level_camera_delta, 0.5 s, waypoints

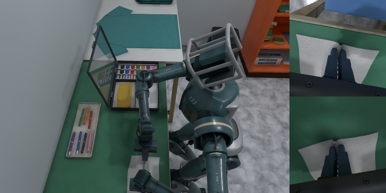R 3 1133 585, -2 98 -18, 100 1 -7, 4. L -8 1133 425, 0 98 18, -100 -1 8, 4. Base. Camera 1148, 0 75 66, 100 0 0

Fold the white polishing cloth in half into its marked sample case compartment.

R499486504501499499502 L500486503500499499502 B500500500
